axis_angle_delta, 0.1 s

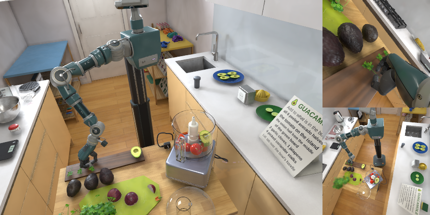R 333 -524 -5, 0 0 -100, 17 -99 0, 3, tips 18 33 105, 19 59 106, 6 44 71, -10 40 63, -21 39 57. Base. Camera 1235 -526 886, -73 39 -56, 51 86 -7

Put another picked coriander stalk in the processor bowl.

position: 0.0 0.0 0.2; gripper: 0.0; thumb: 0.1 0.2 0.0; index: 0.1 -0.2 0.0; middle: 0.0 0.0 -0.3; ring: 0.0 0.0 -0.2; little: 0.0 0.1 -0.2
base: 0.0 0.0 0.0
